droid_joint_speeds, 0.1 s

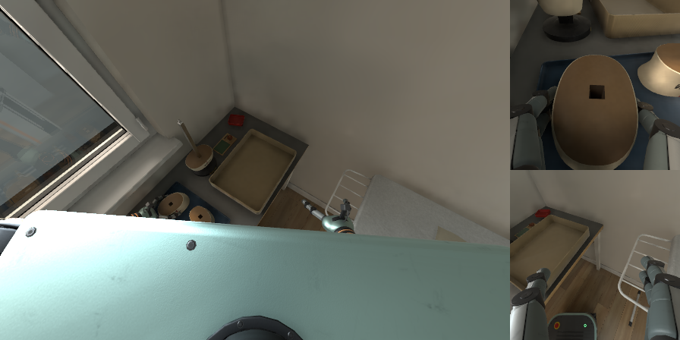R joints -58 6 137 0 -28 95, 301 -240 273, 77 3 -63, 3 -100 -1, 126, tips 0 -75 146, 12 74 147, -12 74 147. L joints -11 33 38 122 -57 -41, 304 442 33, 57 -51 -64, -66 -75 0, 99, tips 0 57 147, 12 -58 147, -12 -62 148. Torso joints 916. Base. Head 4 64. Camera 112 6 897, 44 3 -90, 7 -100 0

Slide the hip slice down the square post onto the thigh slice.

[0.00, 0.00, 0.00, 0.00, 0.00, 0.00, 0.00, 0.000, 0.000, 0.000, 0.000, 0.000, 0.000, 0.000, 0.000, 0.000, 0.00, 0.00, 0.00, 0.00, 0.00, 0.00, 0.33, 0.000, 0.000, 0.000, 0.000, 0.018, -0.003, 0.000, 0.000, 0.000, 0.000, 0.000, 0.000, 0.00, 0.00, 0.00]
